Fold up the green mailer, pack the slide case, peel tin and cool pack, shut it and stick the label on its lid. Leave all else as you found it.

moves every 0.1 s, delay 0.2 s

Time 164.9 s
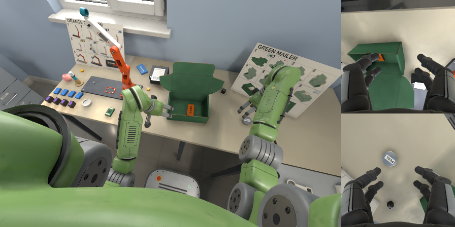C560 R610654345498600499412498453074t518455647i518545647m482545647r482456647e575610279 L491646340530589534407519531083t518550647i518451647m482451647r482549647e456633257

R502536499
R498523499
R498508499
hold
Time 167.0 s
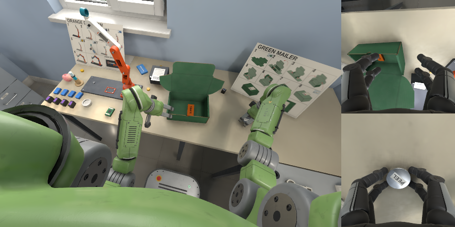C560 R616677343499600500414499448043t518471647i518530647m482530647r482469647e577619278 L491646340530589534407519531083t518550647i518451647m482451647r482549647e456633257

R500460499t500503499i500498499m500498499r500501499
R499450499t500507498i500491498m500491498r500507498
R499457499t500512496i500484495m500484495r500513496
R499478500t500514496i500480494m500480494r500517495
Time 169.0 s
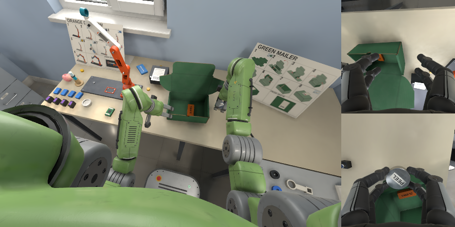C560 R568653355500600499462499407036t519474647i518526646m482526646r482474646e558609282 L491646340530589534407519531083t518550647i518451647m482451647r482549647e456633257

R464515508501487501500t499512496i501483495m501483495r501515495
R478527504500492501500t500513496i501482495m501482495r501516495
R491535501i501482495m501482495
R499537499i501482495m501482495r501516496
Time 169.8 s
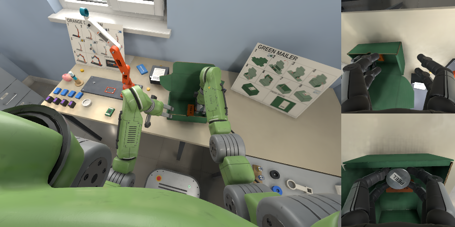C560 R546671360500600498489498401035t519475647i518526646m482526646r482474646e551616285 L491646340530589534407519531083t518550647i518451647m482451647r482549647e456633257

R500504499t499509498i501488497m501488497r501511498
R501500499501500500500i501488497m501488497r501511498
Ri501488497m501488497r501511497
Ri501488497m501488497r501511497
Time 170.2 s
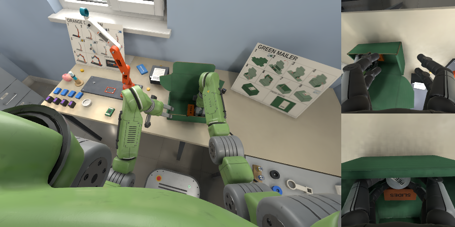C560 R546676360499600499489499401036t519475647i518526646m482526646r482474646e551618284 L491646340530589534407519531083t518550647i518451647m482451647r482549647e456633257

Rt500505499i501494499m501494499r501506499
R500499499t501500500i500499500m500499500r500500501
R500498499t500499500i500501500m500501500r500499500
R500497499t500498500i500501500m500501500r500499500
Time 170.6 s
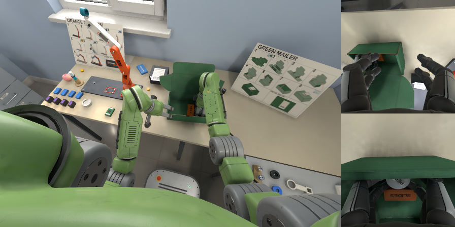C560 R546676360499600499489499401036t518474647i518526647m482527647r482474647e551618284 L491646340530589534407519531083t518550647i518451647m482451647r482549647e456633257

R500485498t499498500i500502500m500502500r500498500
R500466496t500497500i500503500m500503500r500497500
R499452495t500491499i500509499m500509499r500491499
R499448494t500487499i500513499m500513499r500487499
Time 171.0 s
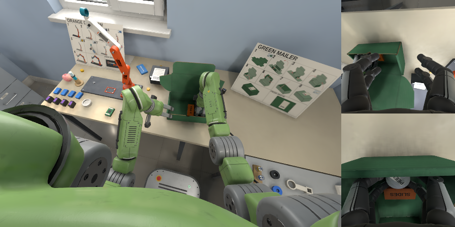C560 R546674360499600499489499401041t519471647i518528647m482528647r482471647e551618284 L491646340530589534407519531083t518550647i518451647m482451647r482549647e456633257

R501452493501503501500t500484500i500517500m500517500r500484500
R505460491504509504500t500487500i500514500m500514500r500486500
R509467490506514506500
R510469489506515507500
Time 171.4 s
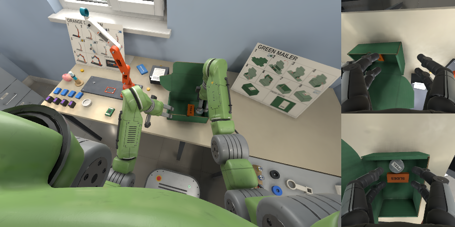C560 R546654358499600501487501401066t519459647i518540646m482541646r482460647e551610283 L491646340530589534407519531083t518550647i518451647m482451647r482549647e456633257

R510470489506515507500
R511471489507515507500
R512473489507516507500
R514474490507516507500
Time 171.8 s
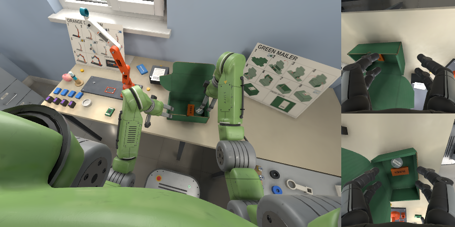C560 R550640354491599512467509406082t519451647i518549646m482549646r482451647e554610276 L491646340530589534407519531083t518550647i518451647m482451647r482549647e456633257

R516476490507515507500
R517477490507514507500
R518478490507515507500
R518478491507515507500
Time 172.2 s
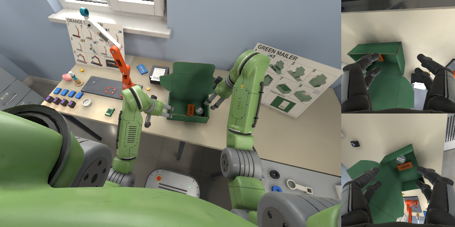C560 R556629351485595526445514418082t519451647i518549646m482549646r482451647e557611270 L491646340530589534407519531083t518550647i518451647m482451647r482549647e456633257

R518478491507515507500
R518478491507515507500
R519478490507515507500
R518479490507515507500
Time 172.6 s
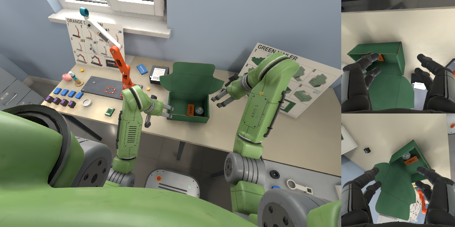C560 R563619347483590540427515434082t519451647i518549646m482549646r482451647e560614266 L491646340530589534407519531083t518550647i518451647m482451647r482549647e456633257

R518479491507515507500
R518478491507515507500
R518478491507515506500
R517478491508515506500
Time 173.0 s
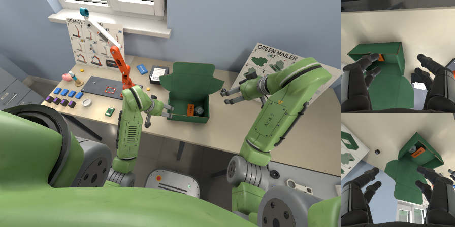C560 R571610344484583554412513454082t519451647i518549646m482549646r482451647e563617264 L491646340530589534407519531083t518550647i518451647m482451647r482549647e456633257

R517478491508515507500
R518478491507515507500
R518478491507515507500
R517478491507515507500
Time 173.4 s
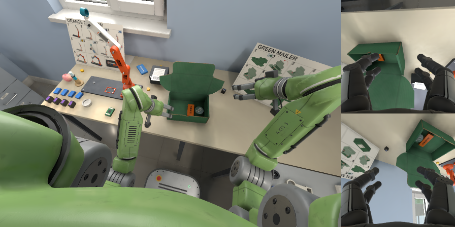C560 R579600341489575566403508476082t519451647i518549646m482549646r482451647e567619264 L491646340530589534407519531083t518550647i518451647m482451647r482549647e456633257

R513483493506512505500
R507492496
hold
hold
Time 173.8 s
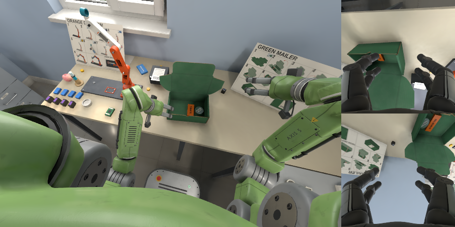C560 R586592338497567574400499497082t519451647i518549646m482549646r482451647e571620265 L491646340530589534407519531083t518550647i518451647m482451647r482549647e456633257

hold
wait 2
R498499499
hold
hold
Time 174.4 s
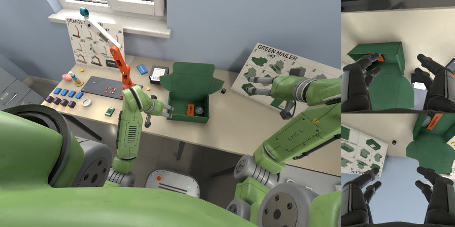C560 R587591338498567574400499497082t519451647i518549646m482549646r482451647e571620265 L491646340530589534407519531083t518550647i518451647m482451647r482549647e456633257

hold
B500503502
B502512507
B504526515
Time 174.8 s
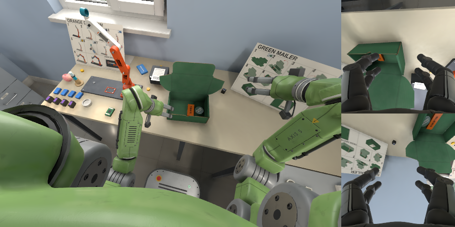C560 R587591338498567574400499497082t519451647i518549646m482549646r482451647e571620265 L491646340530589534407519531083t518550647i518451647m482451647r482549647e456633257

B506539523
B507549529
B508557534
R498499499 B508561536
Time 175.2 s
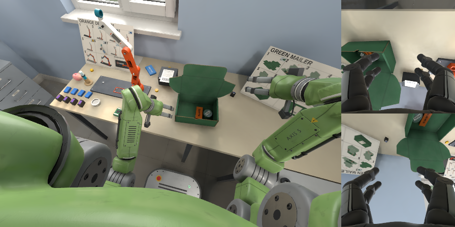C560 R585592338497567575400499497082t519451647i518549646m482549646r482451647e571619264 L489646341529589534407519531083t518549647i518451647m482451647r482549647e457633257

B508562536
B507559535
B507553532
B506544527
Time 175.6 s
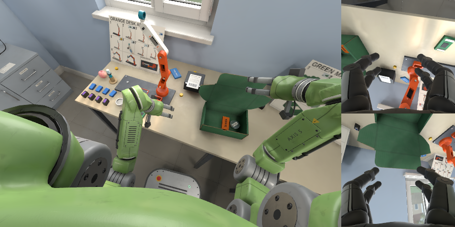C560 R587591337498567574400500497082t519451647i518549646m482549646r482451647e575619262 L491646340530589534407519531083t518550647i518451647m482451647r482549647e460633256

B505533520
B503521512
B502508506
B509500507
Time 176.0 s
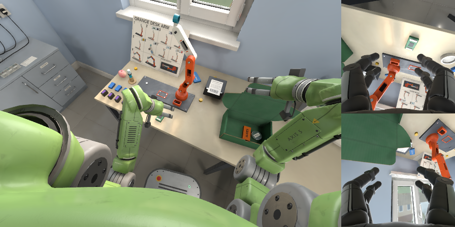C560 R587591337498567574400500498082t519451647i518549646m482549646r482451647e574619263 L492646340530589533407520531083t518550647i518451647m482451647r482549647e459633256

B521499514
B534500522
B544501529
B552501533
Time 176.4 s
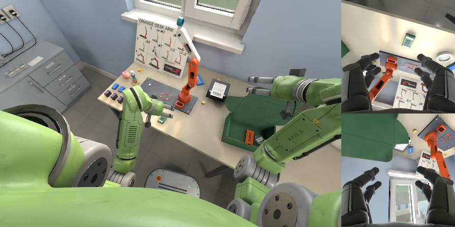C559 R587591338498566575400499498082t519451647i518549646m482549646r482451647e570620266 L491645342530589535407519532083t518550647i518451647m482451647r482549647e455633259

B554501535
B551501534
B545501530
B536501524
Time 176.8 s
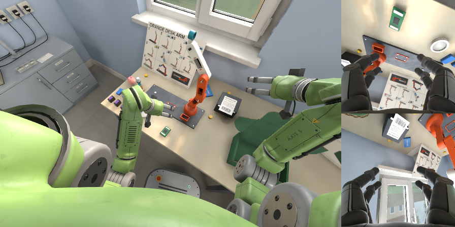C560 R587592337498567574400499497082t519451647i518549646m482549646r482451647e570619260 L491646340530589533407519531083t518550647i518451647m482451647r482549647e456633254

B524500516
B511500508
hold
hold
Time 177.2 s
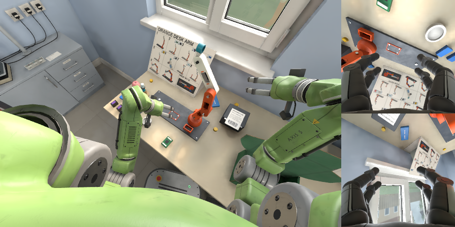C560 R586592337498567574400499497082t519451647i518549646m482549646r482451647e570619262 L491646339530589533407519531083t518550647i518451647m482451647r482549647e456632255

hold
hold
hold
hold
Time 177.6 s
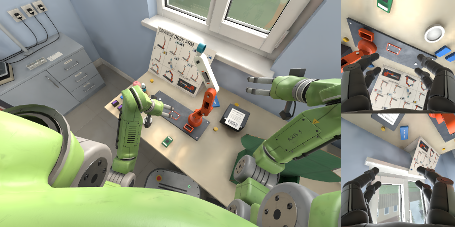C560 R587591338498567575400500497082t519451647i518549646m482549646r482451647e571620265 L491646341530589534407519531083t518550647i518451647m482451647r482549647e456633258

hold
hold
R497518510493501500500
R496538524486502500500
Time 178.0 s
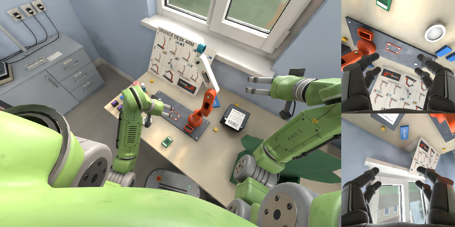C560 R587591338498567574400499497082t519451647i518549646m482549646r482451647e571620264 L491646340530589534407519531083t518550647i518451647m482451647r482549647e456633257

R495548530484503500500
R495548530484503499500
R494546528484502499500
R493544527485502500500
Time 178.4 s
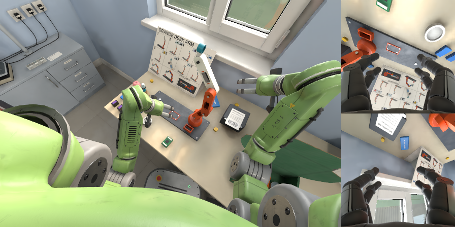C560 R585607347500580561400499501082t519451647i518549646m482549646r482451647e568620268 L491646340530589534407519531083t518550647i518451647m482451647r482549647e456633257

R493543526487500500500
R492541525488498500500
R490540524489497500500
R489539524490496501500
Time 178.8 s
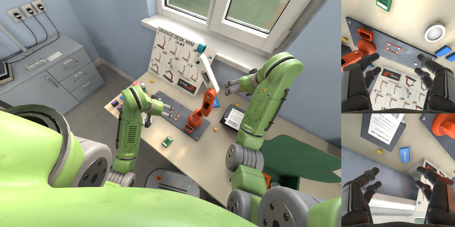C560 R583627358500591542400500501082t519451647i518549646m482549646r482451647e565620276 L491646340530589534407519531083t518550647i518451647m482451647r482549647e456633257

R489538524490495501500
R490537524490495501500
R489538524491495501500
R490535522492495501500
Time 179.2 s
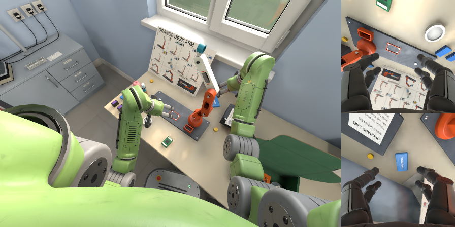C560 R578644369497597526400498495082t519451647i518549646m482549646r482451647e565620285 L491646340530589534407519531083t518550647i518451647m482451647r482549647e456633257

R493522513495497500500
R497507504499499500500
Re499493499
hold
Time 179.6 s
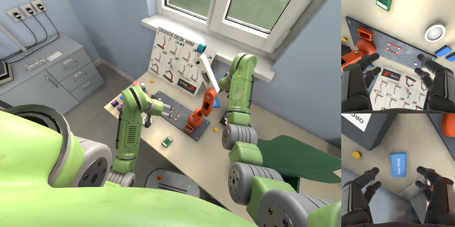C560 R575656375495599514401497490082t519451647i518549646m482549646r482451647e564616293 L491646340530589534407519531083t518550647i518451647m482451647r482549647e456633256

hold
L500500500
hold
hold
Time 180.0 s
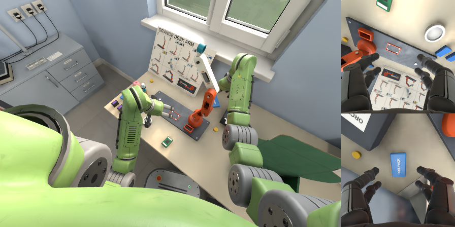C560 R575656376495599515401497490082t519451647i518549646m482549646r482451647e564616294 L491646340530589534407519531083t518550647i518451647m482451647r482549647e456633257

R501499499
R501499500
hold
hold
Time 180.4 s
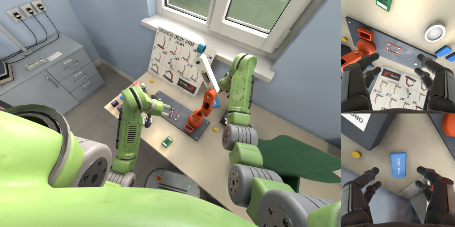C560 R575656376495599516401497490082t519451647i518549646m482549646r482451647e564616293 L491646340530589534407519531083t518550647i518451647m482451647r482549647e456633257

hold
R498513503497499499500
R496527507494499497500
R495533510493499497500
R494531510494498497500
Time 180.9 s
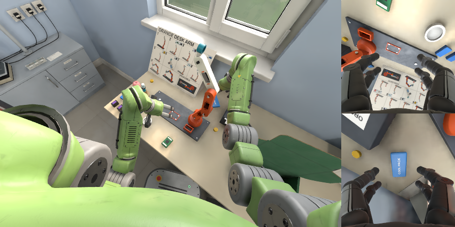C560 R575658377496599514401497490082t519451647i518549646m482549646r482451647e564615295 L491646340530589534407519531083t518550647i518451647m482451647r482549647e456633257

R497519505
R498506501
hold
hold
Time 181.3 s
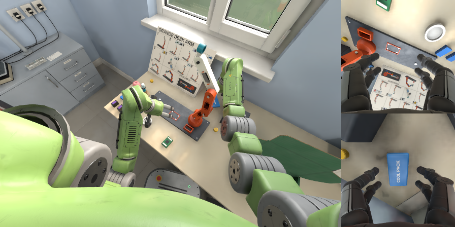C560 R573670380499600505401500488082t519451647i518549646m482549646r482451647e563612300 L491646340530589534407519531083t518550647i518451647m482451647r482549647e456633256

R501506499t500504500i500497500m500497500r500503500
R501513499t500506500i500494500m500495500r500505500
R500516498m500495500
R500514498i500494500m500495500r500505500
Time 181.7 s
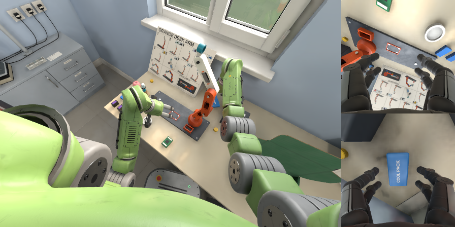C560 R573671380499600506401500488082t519451647i518549646m482549646r482451647e562613301 L491646340530589534407519531083t518550647i518451647m482451647r482549647e456633257

R500508499i500495500m500495500r500505500
Rt500503500i500495500m500495500r500505500
Rt500504500i500495500m500495500r500505500
Rt500505500i500495500m500495500r500505500
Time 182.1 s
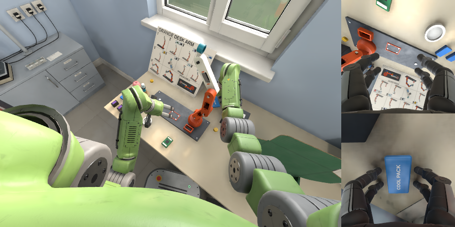C560 R573677380499600505401500488070t519456647i518542646m482543646r482457647e562614300 L491646340530589534407519531083t518550647i518451647m482451647r482549647e456633257

Rt500505500i500495500m500495500r500505500
Rt500505500i500495500m500495500r500505500
Rt500505500i500495500m500495500r500505500
R500498499t500505500i500495500m500495500r500505500
